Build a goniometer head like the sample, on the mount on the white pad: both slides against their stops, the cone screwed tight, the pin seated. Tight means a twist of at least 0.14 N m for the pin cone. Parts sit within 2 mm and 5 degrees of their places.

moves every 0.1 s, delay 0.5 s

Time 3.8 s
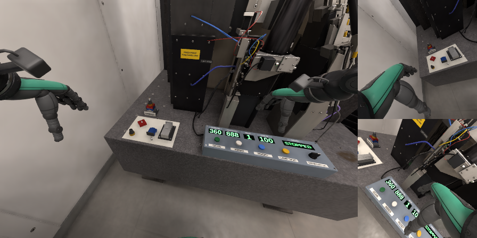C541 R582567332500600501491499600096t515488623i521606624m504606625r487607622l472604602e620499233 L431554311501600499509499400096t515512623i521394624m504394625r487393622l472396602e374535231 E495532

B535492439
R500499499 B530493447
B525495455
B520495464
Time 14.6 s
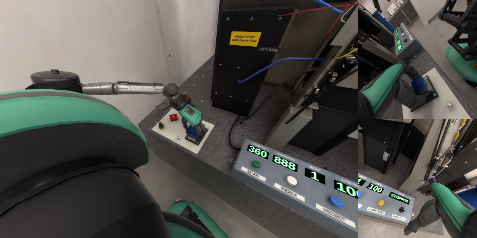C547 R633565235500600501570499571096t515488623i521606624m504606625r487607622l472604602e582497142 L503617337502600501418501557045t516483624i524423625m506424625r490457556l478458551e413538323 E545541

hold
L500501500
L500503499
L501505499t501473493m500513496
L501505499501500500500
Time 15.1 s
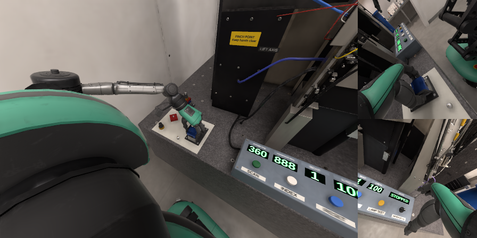C547 R633565235500600501570499571096t515488623i521606624m504606625r487607622l472604602e582497142 L503617337502600501418501557044t516483624i524423625m506424625r490457556l478458551e413538323 E545541

L502503501
L502501502
L503500504
L503500505
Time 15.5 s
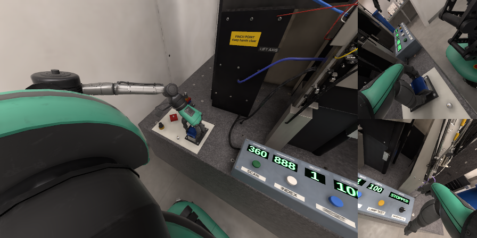C547 R633565235500600501570499571096t515488623i521606624m504606625r487607622l472604602e582497142 L503618337502600501418501557044t516483624i524423625m506424625r490457556l478458551e413539323 E545541

L503500505
L503500505
L504500505
L504500506
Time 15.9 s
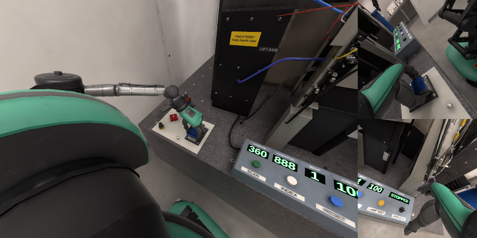C547 R633565235500600501570499571096t515488623i521606624m504606625r487607622l472604602e582497142 L504619338502600502418500557044t515483624i524423625m507423625r490457556l478458551e414540323 E545541

L504500506
L503500505
L503500505
L503500505
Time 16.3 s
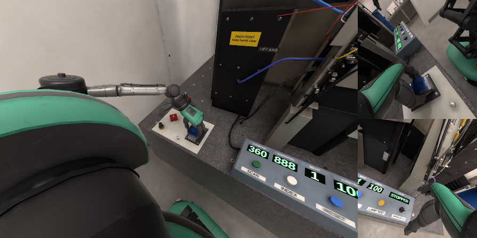C547 R633565235500600501570499571096t515488623i521606624m504606625r487607622l472604602e582497142 L506619339502600502418500557044t515483624i524423625m507423625r490457556l478458551e415542324 E545541

L504500505t503474494
L504500505
L504500506
L503500506
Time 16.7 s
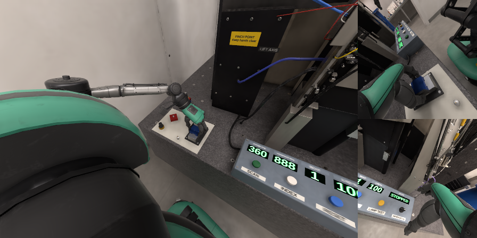C547 R633565235500600501570499571096t515488623i521606624m504606625r487607622l472604602e582497142 L507619342502600502418500557044t515483624i524423625m507423625r490457556l478458551e416544324 E545541

L503500505
L503500505
L503500506
L504500506
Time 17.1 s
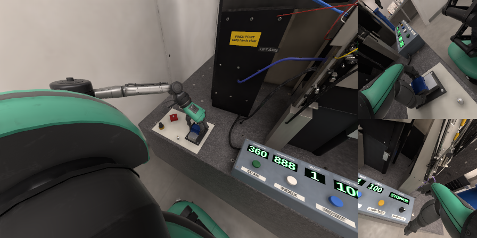C547 R633565235500600501570499571096t515488623i521606624m504606625r487607622l472604602e582497142 L508619344502600502418500557044t516483624i524423625m507424625r490457556l478458551e418546325 E545541

L504500506
L503500505500500501500
L502500504
Lt500473494m498513497
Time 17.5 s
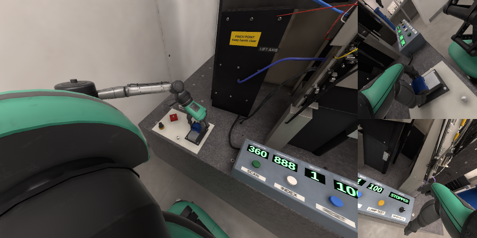C547 R633565235500600501570499571096t515488623i521606624m504606625r487607622l472604602e582497142 L510619346502600502418500557044t516483624i524423625m507423625r490457556l478458551e419548326 E545541

L500500500
hold
hold
hold
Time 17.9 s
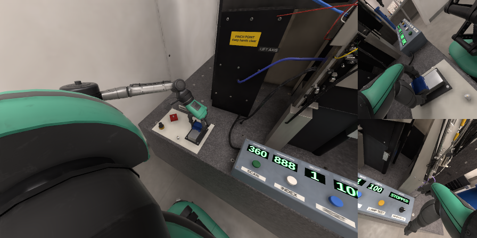C547 R633565235500600501570499571096t515488623i521606624m504606625r487607622l472604602e582497142 L511619347501600501418500558044t517483624i525423625m507424625r490457556l478458551e421550326 E545541

hold
hold
L500500500500500500500
hold
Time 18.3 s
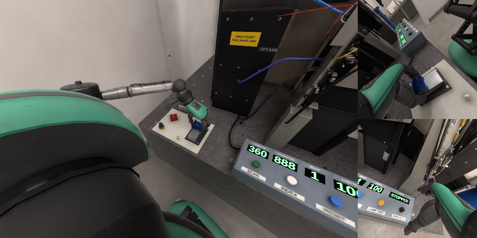C547 R633565235500600501570499571096t515488623i521606624m504606625r487607622l472604602e582497142 L511619347501600502418500558044t516483625i524423625m506423625r490457556l478458551e421550326 E545541

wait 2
Lt500484497i499508499m500508498
Lt500497500i500501500m500501500
Lt500501500i500499500m500499500
Lt500501500i500498500m500498500
Lt500501500i500498500m500498500
Lt500502500i500498500m500498500
Lt499506500i500495500m500495500r500502502l500501502
Lt499505500i500496500m500496500r500501504l500501503
Lt499503500i500498500m500498500r500503505l501503504
Lr500501506l501501505
L500496500
L500488501t500499500r500500504l500500503
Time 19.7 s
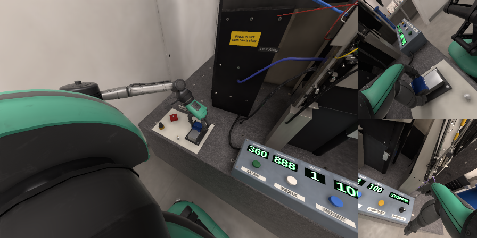C547 R633565235500600501570499571096t515488623i521606624m504606625r487607622l472604602e582497142 L511619347501600502418500557053t516487625i524419625m506420625r490457556l478459551e421549326 E545541

L496479504500502500500
L486476511500509500500r500500502l500500502
L475480522500516500500
L462491532499524501500
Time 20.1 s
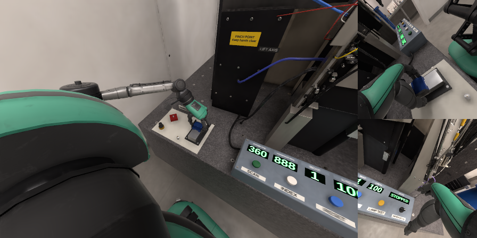C547 R633565235500600501570499571096t515488623i521606624m504606625r487607622l472604602e582497142 L511619347501600502418500557058t515490625i524417625m506417625r490460563l479461557e421549326 E545541

L454503538499529502500
L451515539499532502500
L454521537499530502500
L460521532499526502500
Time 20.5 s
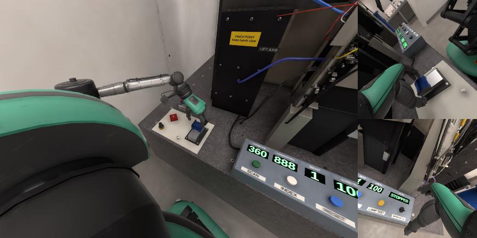C547 R633565235500600501570499571096t515488623i521606624m504606625r487607622l472604602e582497142 L506611351501600502425500566057t515489625i524417625m506417625r490460565l478461559e420547326 E545541

L468516525500521502500
L478511517500515502500
L486507510500510502500
L494504505
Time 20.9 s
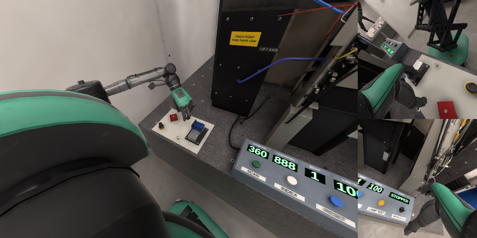C547 R633565235500600501570499571096t515488623i521606624m504606625r487607622l472604602e582497142 L488615366502600500457500590057t515489625i524417625m506417625r490460566l478461559e427552329 E545541

L498501502
hold
hold
L501508501
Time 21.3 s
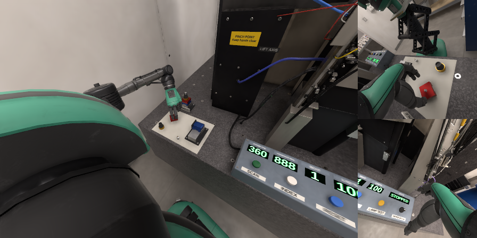C547 R633565235500600501570499571096t515488623i521606624m504606625r487607622l472604602e582497142 L478620374501600499478501598057t515489625i524417625m506417625r490460566l478461559e434556331 E545541

L502516502501500500500
L502521501
L501520501t500498500i499503500m500503500
L500514500t500492500i499508500m500508500
Lt500489500i500512500m500512500
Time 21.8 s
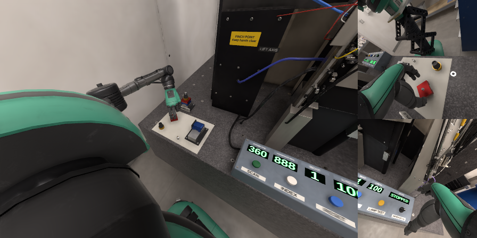C547 R633565235500600501570499571096t515488623i521606624m504606625r487607622l472604602e582497142 L478620375500600500479500598057t515489625i524417625m506417625r490460566l478461559e435556331 E545541

Lt500489500i500505500m500505500
Lt500496500i500505500m500505500
Lt500486497i499507499m500506498r500500499l501500499
Lt502471491i498516496m500515495r500500497l501500497
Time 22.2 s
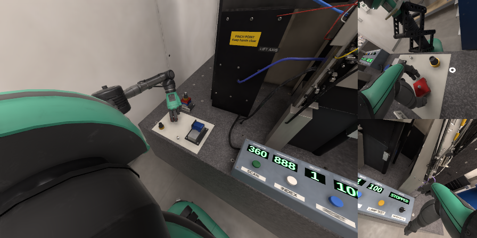C547 R633565235500600501570499571096t515488623i521606624m504606625r487607622l472604602e582497142 L478628375500600500479500598055t515489625i524419625m506419625r490460566l478461559e438559331 E545541

L500500500t504460484i498520494m499519492
L501495499t504464487i498518495m499518493r500500497
L503487498500502500500t503464487i498520494m499519493r500500497l500500498e496492502
L511479492500506500500t503465488i498520495m500519494l500500498
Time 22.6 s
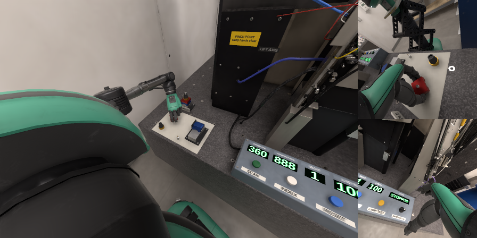C547 R633565235500600501570499571096t515488623i521606624m504606625r487607622l472604602e582497142 L478629375500600501479499598041t515482625i524426626m506426626r490460565l479461559e438559331 E545541

L523475482500512500500t503468490i499518496m500517495r500500497l500499498
L535473472500517500500t502471492i499516497m500515496r500500497l500499498
L542471467500521500500t502475493i499514497m500513496l500499498
L546473464500523500500t501479495i499512497m500511496r499499498l500499498
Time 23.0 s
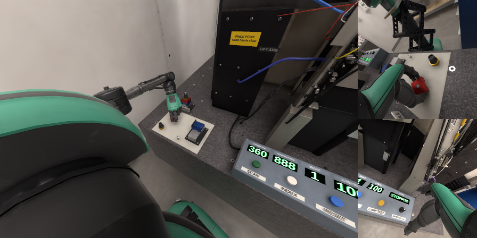C547 R633565235500600501570499571096t515488623i521606624m504606625r487607622l472604602e582497142 L479627375500600501480499598038t516480624i523427625m506427625r491460562l479461556e437558331 E545541

L548477463499524499500t501483496i499510498m500510497r499499498l500499498e523494508
L548485462499524499500t501485497i499509498m499509497e529489511
L549492462500525500500t501483497r500499499e535488510
L547500463500524500500t502477495i499511498m499511497r500498499e539494508
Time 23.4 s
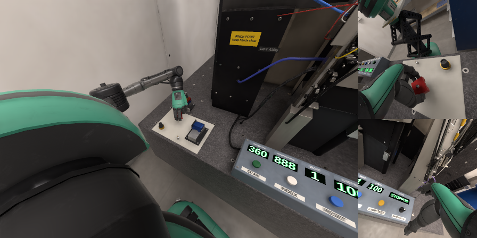C547 R633565235500600501570499571096t515488623i521606624m504606625r487607622l472604602e582497142 L490616365500600501502499600038t515480624i524427626m506427626r491460558l479460553e437556332 E545541

L542503467500522499500t503471493i498514497m500513496e538495505
L530509476499516499500t503469491i498515496m500515495e530498502
L517513486500509499500e519501500
L506513495500503500500t502471492m499514495
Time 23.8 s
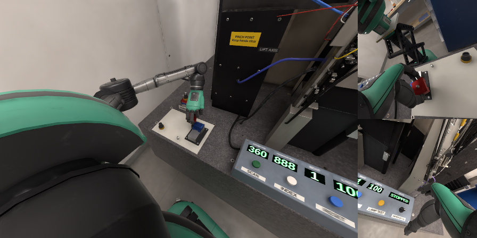C547 R633565235500600500570499571096t515488623i521606624m504606625r487607622l472604602e582497142 L510610350501600502535498594039t515482624i524428625m506427625r490459557l478459551e448554335 E545541

L501507499
Lt502473493i499514497m499513496
hold
Lt502475493i499512497m500512496
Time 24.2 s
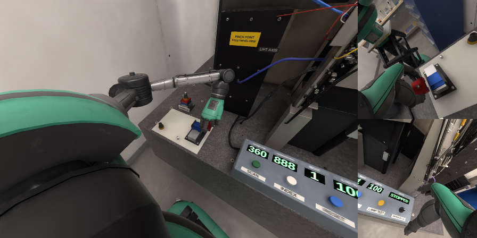C547 R633565235500600501570499571096t515488623i521606624m504606625r487607622l472604602e582497142 L522613340501600501556498583038t515481624i523428625m507427625r490457556l478458551e460553337 E545541

Lt502476494
L497500500t502477495m500511497
L495500499500501501500
L494500499t502476494m499512496
L494500500
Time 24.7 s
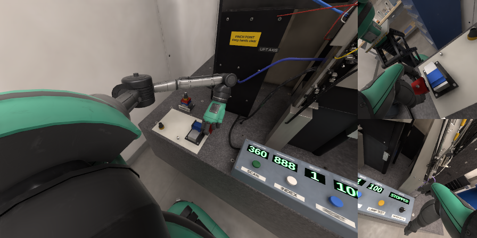C547 R633565235500600501570499571096t515488623i521606624m504606625r487607622l472604602e582497142 L523615340501600501556498583038t515481625i524428625m506428625r490457556l478458551e461553336 E545541

L495500501
L496500502t503473493i499513497
L498501502
L498501501t503472492m500513496
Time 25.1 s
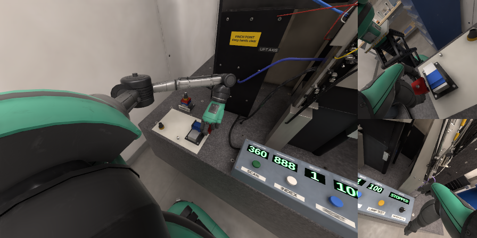C547 R633565235500600501570499571096t515488623i521606624m504606625r487607622l472604602e582497142 L521615340501600501557498582039t515481625i524428625m506428625r490457556l478458551e460553336 E545541

hold
L498500501
L497500502t502473493
L495500503
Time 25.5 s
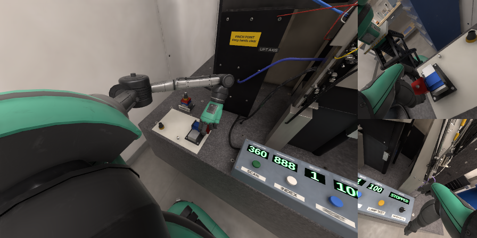C547 R633565235500600501570499571096t515488623i521606624m504606625r487607622l472604602e582497142 L520615340501600501557498582038t516481625i524428625m506428625r490457556l478458551e459553336 E545541

L494500503
L494500504t502474493i498512497m499512496
L495500504
L495500504t503475494
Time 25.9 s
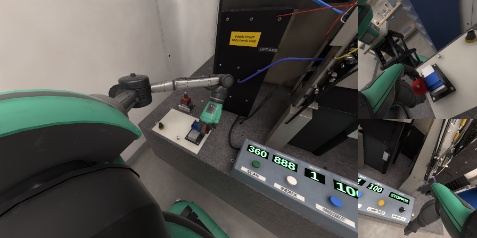C547 R633565235500600501570499571096t515488623i521606624m504606625r487607622l472604602e582497142 L519615341501600501557499582038t516481624i524428625m506428625r490457556l478458551e458553336 E545541

L495500504
L494500504
L494500504t502473493i499513497
L495500504
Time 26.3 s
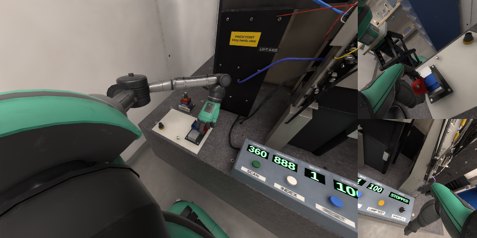C547 R633565235500600501570499571096t515488623i521606624m504606625r487607622l472604602e582497142 L517615342501600501557499582038t515481624i523428625m506428625r490457556l478458551e457553336 E545541

L495500504
L495500504
L495500503
L495500503
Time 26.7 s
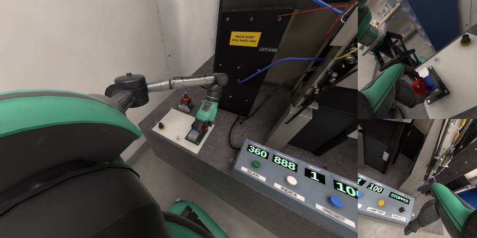C547 R633565235500600501570499571096t515488623i521606624m504606625r487607622l472604602e582497142 L515615344501600501557499582038t516481624i523428625m506428625r490457556l478458551e455553336 E545541

L494500504
L494500504
L495500504
L495500503
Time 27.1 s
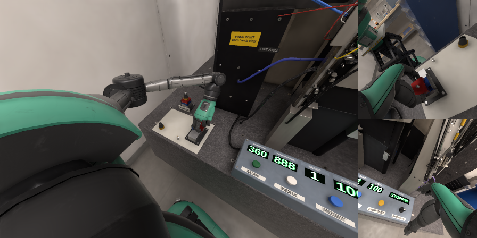C547 R633565235500600501570499571096t515488623i521606624m504606625r487607622l472604602e582497142 L513615345501600501557499582038t516481624i523428625m506428625r490457556l478458551e454552336 E545541

L495500503500500501500
L496500503
L500500500500500500500
hold
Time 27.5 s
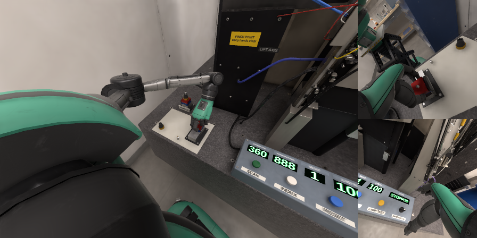C547 R633565235500600501570499571096t515488623i521606624m504606625r487607622l472604602e582497142 L511615347501600501557499582038t516481624i523428625m506428625r490457556l478458551e452552336 E545541

hold
hold
hold
hold
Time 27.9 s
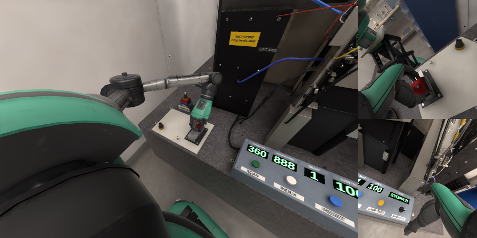C547 R633565235500600501570499571096t515488623i521606624m504606625r487607622l472604602e582497142 L510615347500600501557499582038t515481624i523428625m505428625r490457556l478458551e452552337 E545541

Lt502477495i499511498m500511497
Lt501490499i500505500m500505499
Lt500501500i500499500m500499500
Lt500501500i500499500
Lt500501500i500498500m500498500
Lt500501500i500498500m500498500
Lt501504500i500495500m500495500
Lt501505500i500494500m500494500r500502503l500501504
Lt501503500i500496500r500502506l500501503
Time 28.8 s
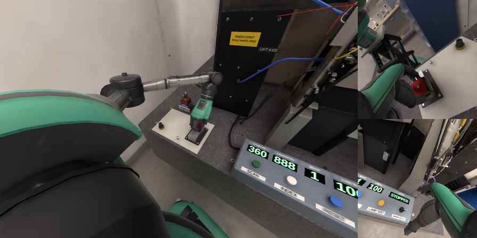C547 R633565235500600501570499571096t515488623i521606624m504606625r487607622l472604602e582497142 L511615347501600501557499582042t514483625i523426625m505426625r490457556l478458551e452552336 E545541

Lt500501500m501498500r500501504l501502506
L500499500t500499500r500500502l501501504
L500492500r500500502l500500503
L499483500500499501500t500497500i501502500m500502500r500501505l500500503
L494480501500494501500i500501500m500501500e491489502
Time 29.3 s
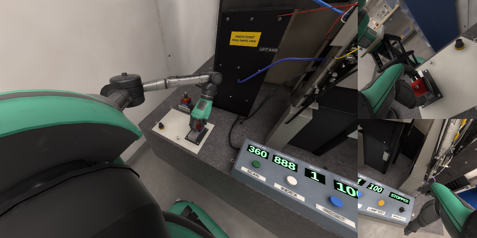C547 R633565235500600501570499571096t515488623i521606624m504606625r487607622l472604602e582497142 L511615347501600501557499582053t515488625i523420626m506420625r490459559l478459554e452552336 E545541

L487484503500487500500t501485498i500508499m500507499r500500502l501500500
L478492506500478499500t500497500i500503500m500503500r500500501l501500500
L471500507500472499500t500487498i500507499m500507499r500500499l500500499
L466506508500468500500t499505500i500498500m500500501r500500501l500501501
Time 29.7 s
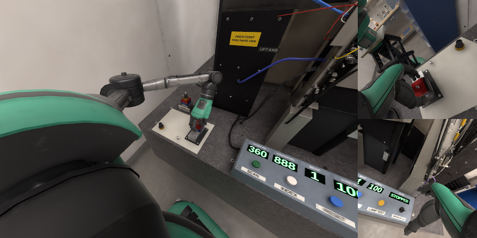C547 R633565235500600501570499571096t515488623i521606624m504606625r487607622l472604602e582497142 L511612347500600501557499582052t515487625i523420626m506420625r490459563l478460558e452551336 E545541

L465507509500466500500m500499500
L464507510500464499500
L463507509500464499500t500503501
L463507509500464499500
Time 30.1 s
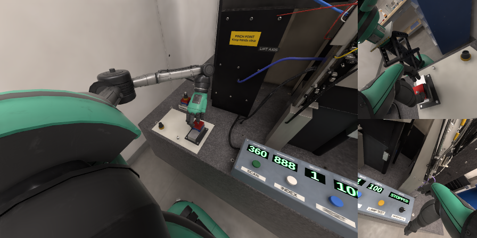C547 R633565235500600501570499571096t515488623i521606624m504606625r487607622l472604602e582497142 L503609349500600501533499594038t516478624i524426625m506425625r490460565l479460559e441547336 E545541

L463507509499465499500
L463507509500465499500
L463507509500465499500
L465506509500466499500
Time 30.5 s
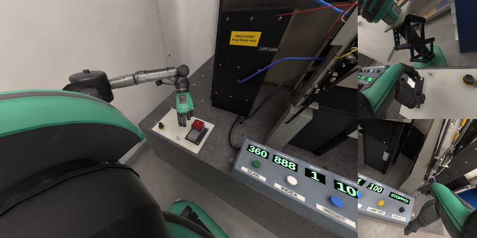C547 R633565235500600501570499571096t515488623i521606624m504606625r487607622l472604602e582497142 L489612353500600501485499599043t515482624i523424625m506424625r490460566l479461560e424543330 E545541

L467506508500468499500
L472505507500472500500
L477504505500477500500
L484503504500484500500
